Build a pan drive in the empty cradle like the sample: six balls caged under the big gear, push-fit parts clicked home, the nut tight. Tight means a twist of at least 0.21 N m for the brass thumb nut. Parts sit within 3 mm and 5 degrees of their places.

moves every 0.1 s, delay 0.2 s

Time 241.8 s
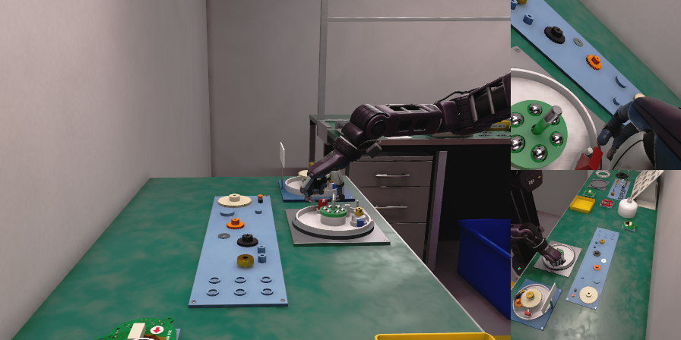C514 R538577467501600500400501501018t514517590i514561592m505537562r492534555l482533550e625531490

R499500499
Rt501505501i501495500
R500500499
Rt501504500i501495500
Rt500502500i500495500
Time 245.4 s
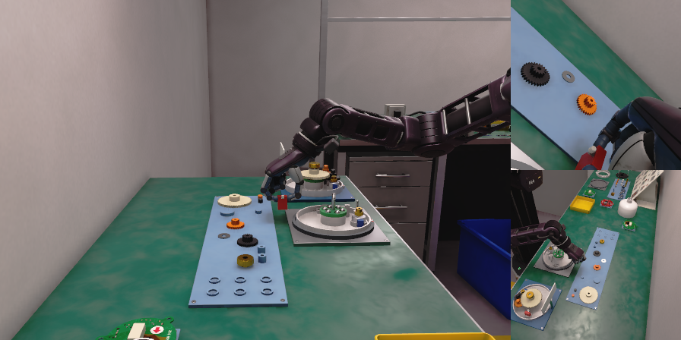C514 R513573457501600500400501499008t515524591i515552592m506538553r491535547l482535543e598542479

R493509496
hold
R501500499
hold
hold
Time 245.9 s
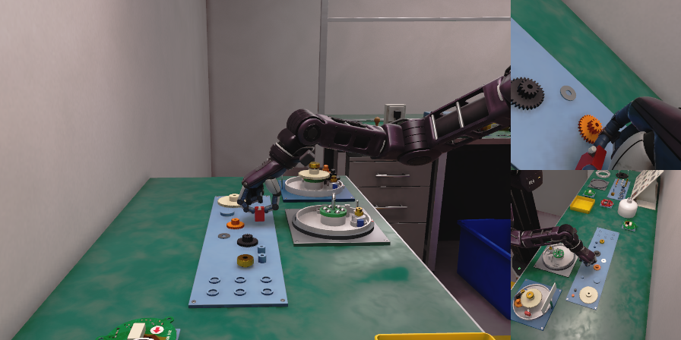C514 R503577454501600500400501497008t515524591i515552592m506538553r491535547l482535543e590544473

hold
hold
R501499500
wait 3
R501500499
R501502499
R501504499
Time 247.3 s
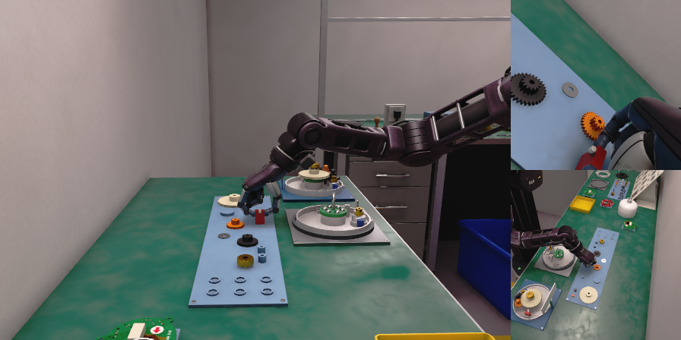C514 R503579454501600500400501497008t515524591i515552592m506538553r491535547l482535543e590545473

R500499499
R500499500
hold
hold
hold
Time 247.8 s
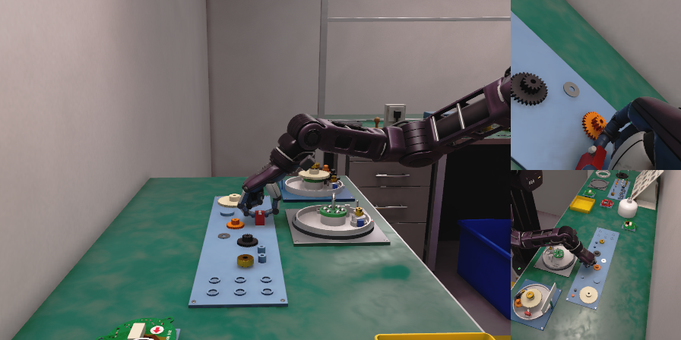C514 R503579454501600500400501497008t515524591i515552592m506538553r491535547l482535543e590545473

hold
Rt500503499i501495498r500501500
Rt500501499i500499499r500501500
Rt500499500i500501500r500499500
Rt500496500i500503500r500499500
Rt499494500i499504500
hold
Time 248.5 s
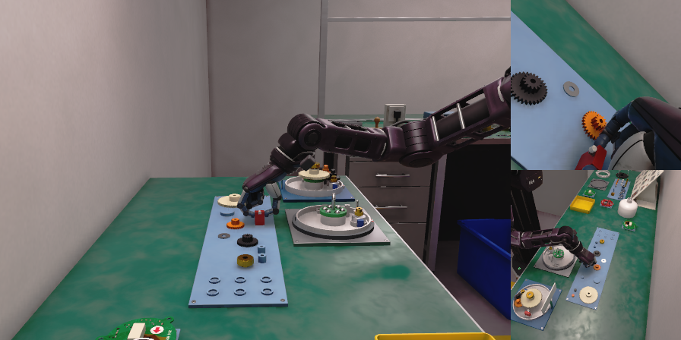C514 R503579454501600500400501497011t515522591i515554592m506538553r492535547l482535543e590545473

Rt500499500i500504500m500499504r500500502l500499503
Rt500501500m500500505r500499505
Rt500502500m500500506r500500504l501498505
Rm500500505r500500502
Rm500499504r500500502l500500502
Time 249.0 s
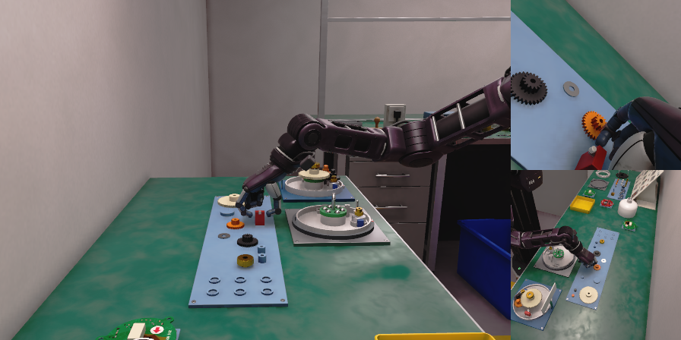C514 R503579454501600500400501497016t514519591i514559592m506537557r492534551l482534545e590545473

Rm500499503l500500501
Rr500500502l500500502
Rr500500502
R501494499
R501487499r500500502
R502476499
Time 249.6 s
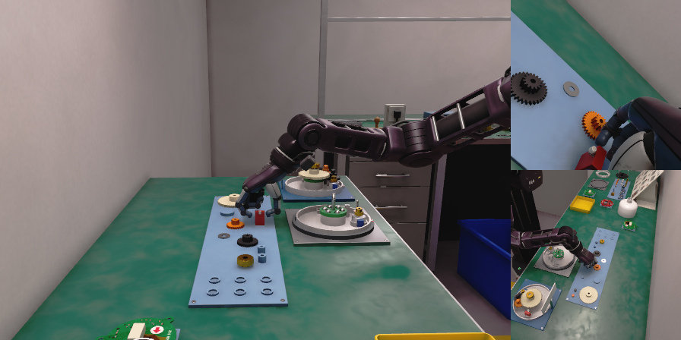C514 R503579454501600500400501497015t514520591i514559592m506536562r492534554l482533550e590545473

R503466500t500501500i500498500e497481510
R516468503500498498500t500505500i500494500e507471521
R534479508498496496500e523471528
R547491511497495494500t501504500i501494500e536478528
R551496512497494494500
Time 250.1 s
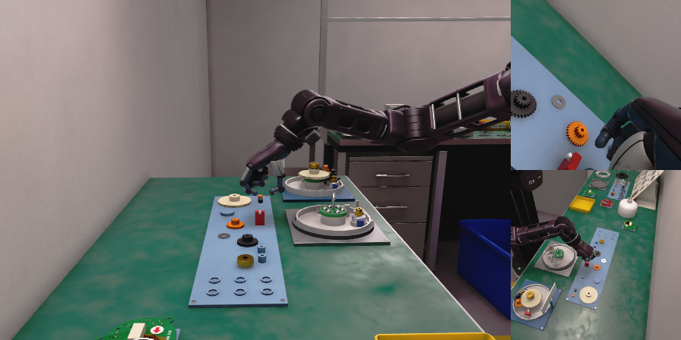C514 R507567455502600500400502495011t514523591i514556592m506536562r492534556l482533550e590538477

R552498511498494494500
R551499511498494494500t500497499i500499499
R551501512497494493500t500501499i500497498m500500499r500500499l500500499
R551502512497494493500t500503500i499500500m500500501r500499500l501500500
R540512509498495495500t500502500i500498500m500501500r500500499
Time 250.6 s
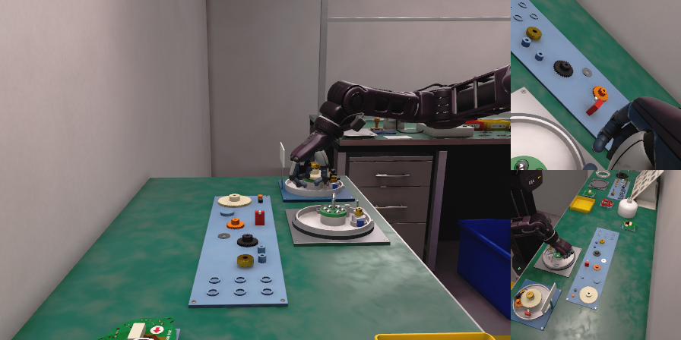C514 R533565461512599497402511486007t515524590i515551592m506536562r492534556l482533550e610527489

R521527504t500503499i501497499m500500498r500500498l500500499
R506534501500499498500t500501500i500501500m500501500r500501500l500500501
R500529500m500500501r500500501l500500501
R500518499l500500501
R500508499
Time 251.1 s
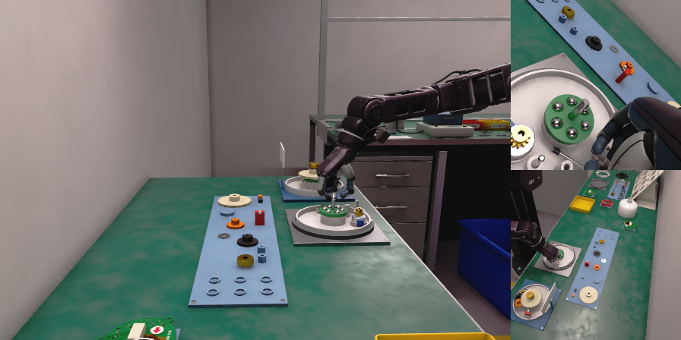C514 R546575464518598495403517480003t515528590i516549591m506537561r492534555l482533550e623519493

hold
hold
R500500499
R500504499499500501500
R499508499499500502500
R499507500
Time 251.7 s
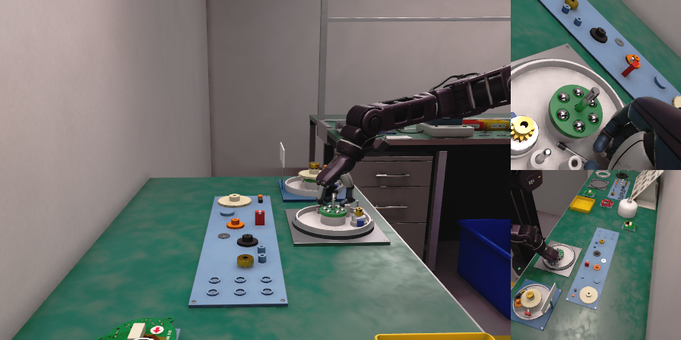C514 R546579464518598495404517480003t515528590i515551591m506537562r492534556l482533550e623521492

hold
R500500499
hold
hold
hold
hold
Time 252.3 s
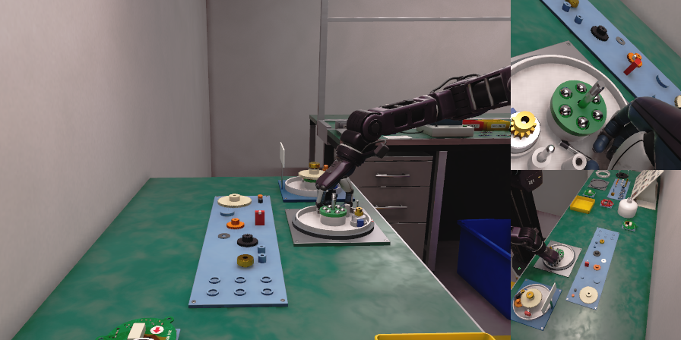C514 R546581464516598494403515480003t515528590i515551591m506537562r492534556l482533550e623522492

R499500499
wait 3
R500500499
R500501499
R500502499
R500503500
R500503500
R501503499
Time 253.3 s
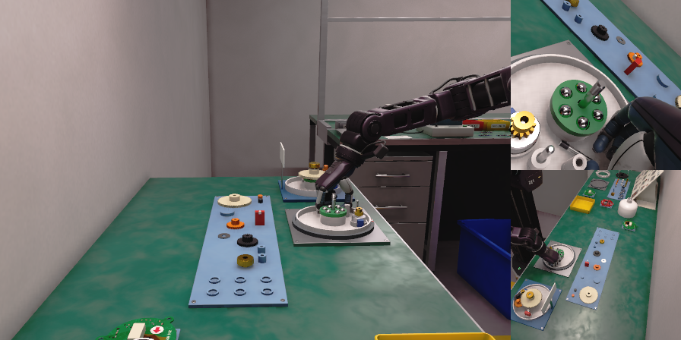C514 R546582464516598494403515480003t515528590i515551591m506537562r492534556l482533550e623523492

R500500499
hold
hold
Ri500501501
Ri499502501
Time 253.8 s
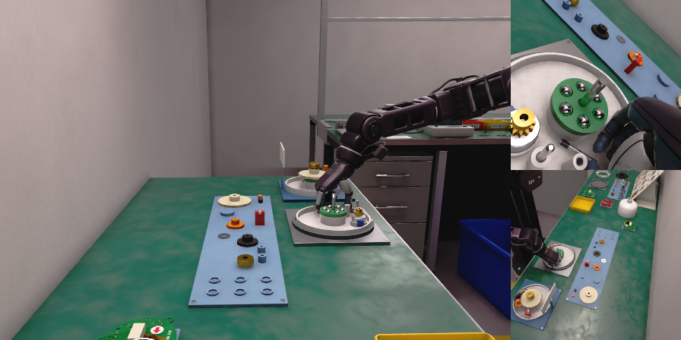C514 R545582464516598494403515480003t515528590i515551591m506537562r492534556l482533550e623523492

hold
hold
R501500499500500501500i499502501
R501500499500500502500
R501500499500500502500
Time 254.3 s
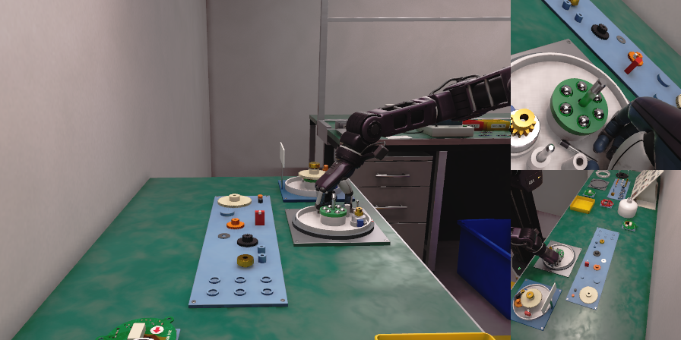C514 R546582464516598494403515480003t515528590i515551591m506537562r492534556l482533550e623523492

R500501499500500502500i500501501
R500501499499500503500
hold
R500500499500500500500i499501501
hold
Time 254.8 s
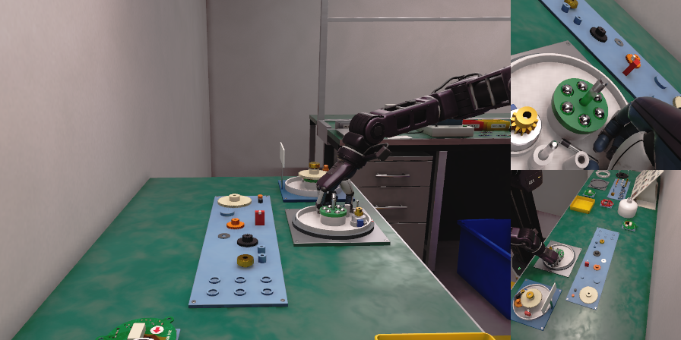C514 R546582464512599494403511480004t515528590i515552592m506537562r492534556l482533550e625521492

hold
R500500499
hold
Ri500500501
hold
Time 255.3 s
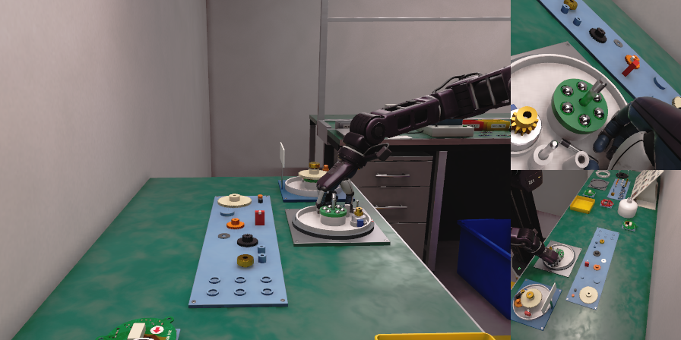C514 R546582464512599494403511480004t515528590i515552592m506537562r492534556l482533550e625521492

hold
hold
hold
hold
Ri500500499
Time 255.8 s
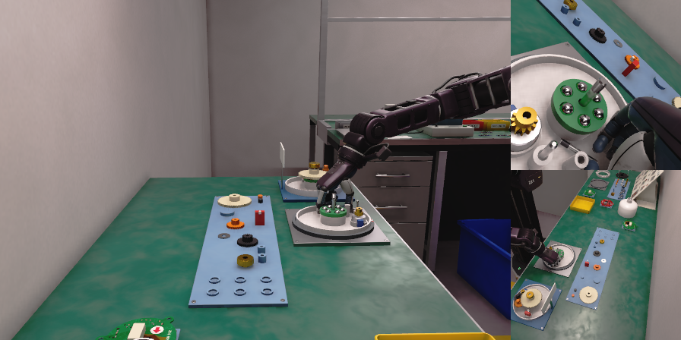C514 R546582464512599494403511480003t515528590i515551592m506537562r492534556l482533550e625521492

hold
hold
R500500499500500501500
R500500499500500503500
R501500499499500504500
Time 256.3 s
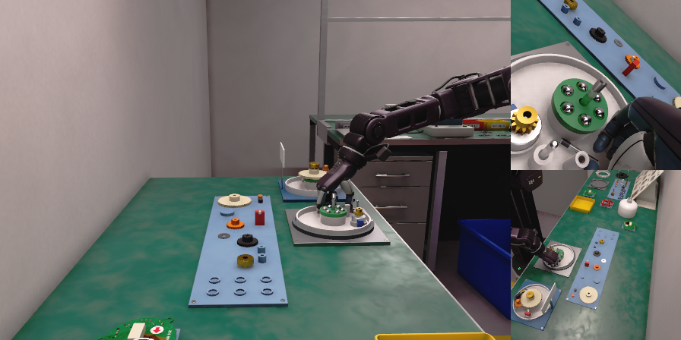C514 R546582464512599494403511480003t515528590i515551591m506537562r492534556l482533550e625521492

R501500499499501503500
R500501500500501502500t499504500i500496500
R500502500500500502500
Ri501495500
R501501499500500501500t500503500i500496500
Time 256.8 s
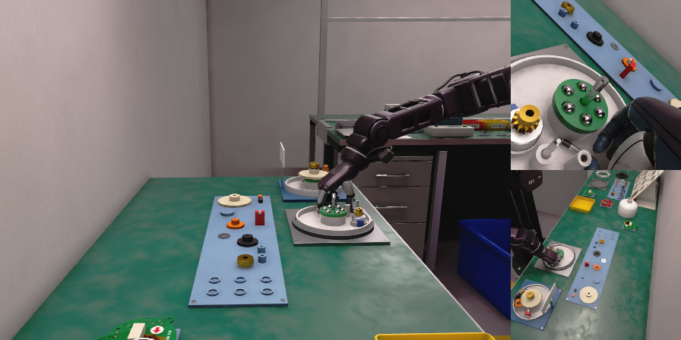C514 R546583464507599493402506480001t515530590i515550591m506537562r492534556l482533550e626520493

Rt500503500i500496500
Rt500498500i500498500
Rt501500499r500500499l500500499
R500501499t501503498i501497498m500500497r500500497l500500498
Rl501500498
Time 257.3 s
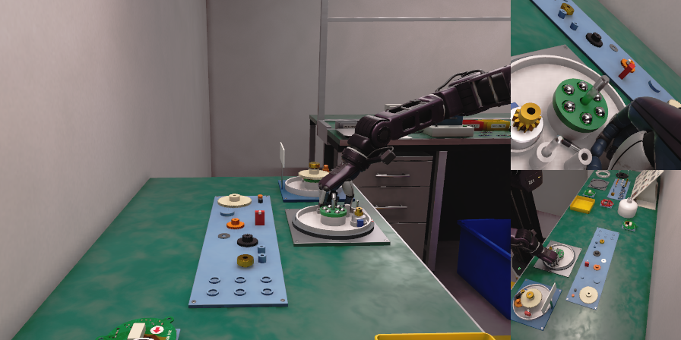C514 R546583464506600493402504480000t514532590i516546591m506537562r492534556l482533550e627519493

Rl501500498
Ri500497499m500500497r500500498l501500498
R500500499r500500498l500500498
R500499499m500500497r500500498l500500498
R500498499500499500500m500500497r500500498l500500498
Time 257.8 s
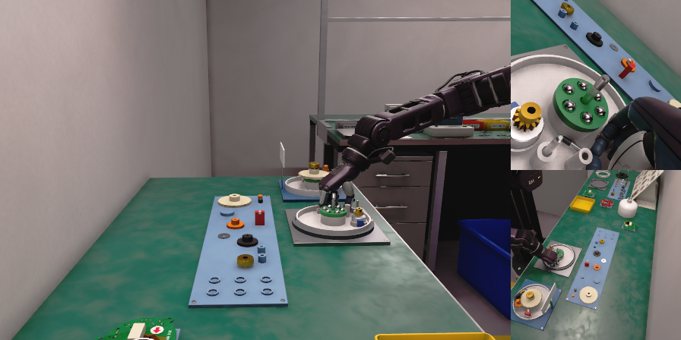C514 R546583464506600493402504480000t515532590i516545591m506537558r492534552l483533547e627520493

R499497499500498500500
R500496499500496500500
R501495500500496500500i501496498m500501499r500501499l500501499
R501495500500496500500
hold
